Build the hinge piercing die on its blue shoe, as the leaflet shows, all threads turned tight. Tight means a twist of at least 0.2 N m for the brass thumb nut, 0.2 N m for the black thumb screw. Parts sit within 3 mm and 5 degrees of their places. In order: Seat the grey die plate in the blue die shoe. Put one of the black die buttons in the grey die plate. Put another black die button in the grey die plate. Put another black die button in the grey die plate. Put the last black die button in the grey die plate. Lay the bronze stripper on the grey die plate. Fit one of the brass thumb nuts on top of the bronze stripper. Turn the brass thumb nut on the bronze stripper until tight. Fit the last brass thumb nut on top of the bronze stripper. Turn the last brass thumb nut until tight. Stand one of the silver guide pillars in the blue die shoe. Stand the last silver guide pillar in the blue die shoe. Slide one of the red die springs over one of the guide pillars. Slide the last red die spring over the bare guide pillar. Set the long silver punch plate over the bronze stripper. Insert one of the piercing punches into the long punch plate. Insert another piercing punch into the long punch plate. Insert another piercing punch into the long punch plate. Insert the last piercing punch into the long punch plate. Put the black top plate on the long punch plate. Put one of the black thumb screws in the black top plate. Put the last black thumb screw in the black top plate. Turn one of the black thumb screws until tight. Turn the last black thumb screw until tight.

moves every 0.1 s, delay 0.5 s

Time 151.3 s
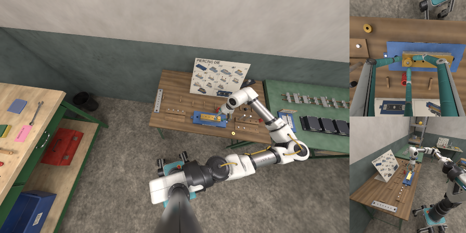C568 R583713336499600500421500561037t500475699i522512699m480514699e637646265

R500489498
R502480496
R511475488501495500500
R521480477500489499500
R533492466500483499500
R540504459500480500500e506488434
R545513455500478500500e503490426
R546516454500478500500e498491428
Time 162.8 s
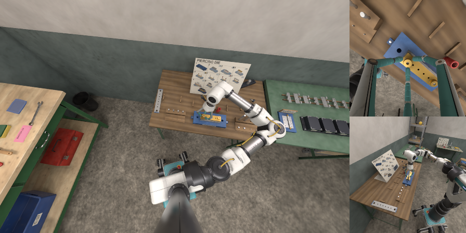C568 R553711341500600499595501532032t500478699i519511699m480512699e626652292

R499499499500443500500
R500499499500464500500
hold
hold
Rt500504500i496497500m503498500
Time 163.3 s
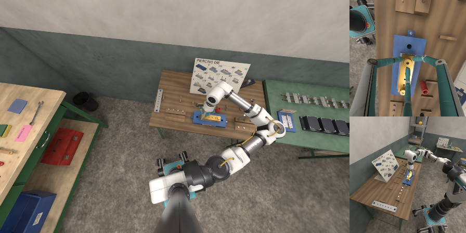C568 R553712342500600500535500594032t500478699i519511699m480512699e626652293

hold
Ri496497500m503498500
Rt500499501i499500500m503498501
Rt500499500m503498500
Rm504498500
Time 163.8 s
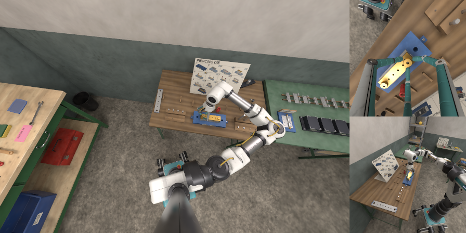C568 R553712342500600500494500600031t500479699i519511699m481511699e626652293

Rt500502499i498499499m502499499
Rt500506498i492495497m507496497
Rt500510498i487493496m512493496
Rt500509498i488493496m511493496
R499498498500512500500m511493496
R499498498500533500500i488493496
R499498498500552500500m511493496
R499498498500563500500t500509498i487493496
R498499499500567500500t500509497m512492495e501497498
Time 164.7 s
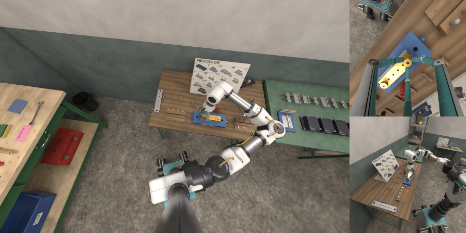C568 R553712342500600500494500600022t500482699i516509699m486508699e626652293

R498499499500568500500i487492495
R498498499500569500500i487492495
R499499499500569499500t500510497i486491495m514491495
R499498499500569499500t500511496i485491494m516490494
R499499499500569499500
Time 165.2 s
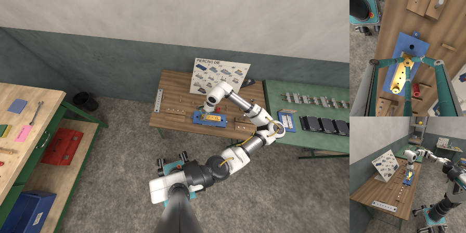C568 R553712342500600500549500587022t500482699i515509699m486509699e626653293

R499498499500569500500
R499498500500568500500t500511497
R499498500500568500500e501497498
R499498500500568500500
R499498500500569499500
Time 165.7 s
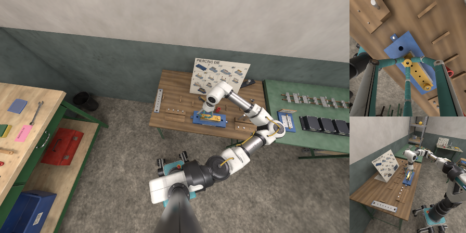C568 R553712342500600500600500506022t500482699i515509699m486508699e626653293

R500498499500569499500
R500498499500569499500
R500498499500569500500
R500498499500568500500
R500499499500568500500
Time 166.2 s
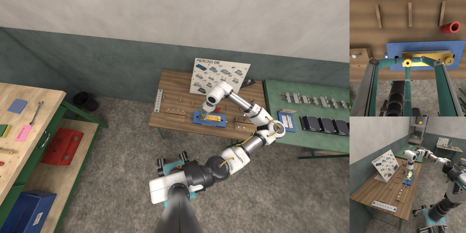C568 R553712342500600499552500415022t500483698i515509699m486509699e626652293

R500499499500568499500
R500498499500569499500e502497498
R500498499499569499500m516491494
R500498499499569500500
R500498499500569500500
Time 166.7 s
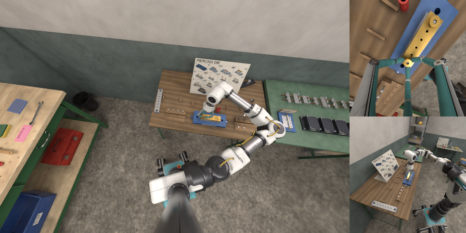C568 R553712342499600500458499409022t500483698i515509699m486509699e626652293

R500498498500568500500
R499498498500556499500t500505498i492495497m508495497
R499498499500533500500t500499500i499500500m500499500
R499498499500513500500i501500500m499500500
R499498498500502500500t500499500i501501500m498501500
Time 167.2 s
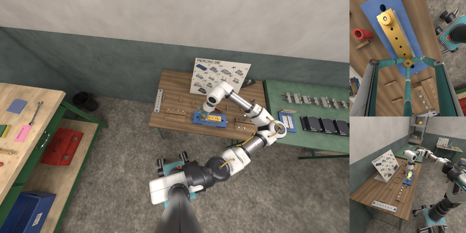C568 R553712341499600499401499486022t500483698i515510699m486509699e627651292

R499499498t500498500i501501500m498501500
Ri501501500m498501500
R499499499t500498500
Ri502501500m497501500
R499499499500496500500t500499501
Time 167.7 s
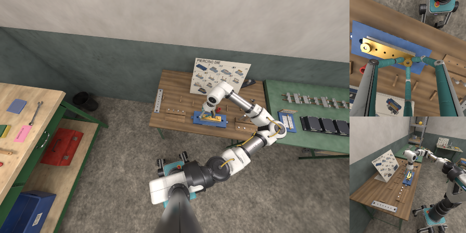C568 R553712341499600500406500533027t500481699i517511700m484511700e626651292

R499499499500478500500t500499501i501500500m498500500
R499499499500457500500
R499498499500442500500t500499500
R499498499500435500500e503497497
R499498498500433500500
R500499498501433501500
R499499498501433501500
